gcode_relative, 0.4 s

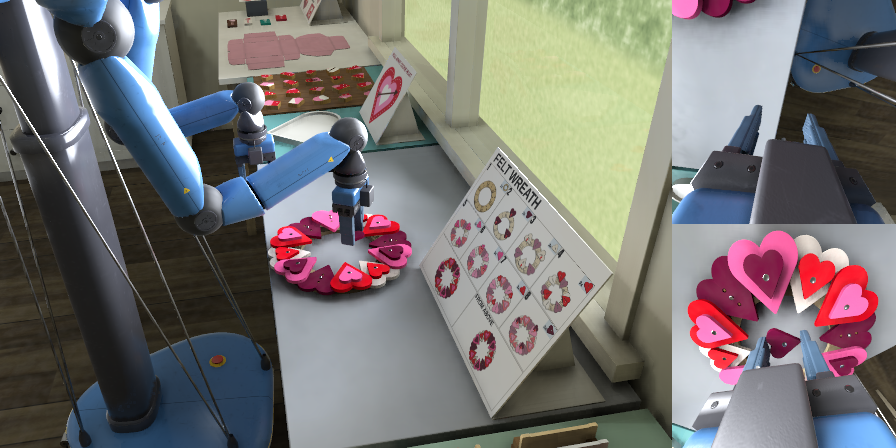R 470 -69 67, 0 -1 -100, -42 -91 1, 45. L 259 180 66, 0 0 -100, -99 -11 0, 61. Base. Camera 392 -1194 795, 3 85 -53, 100 -7 -4

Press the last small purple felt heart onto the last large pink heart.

T1 G91 G1 X-30.9 Y95.5 Z0.0 A0.4 B0.1 C22.2 S43.5
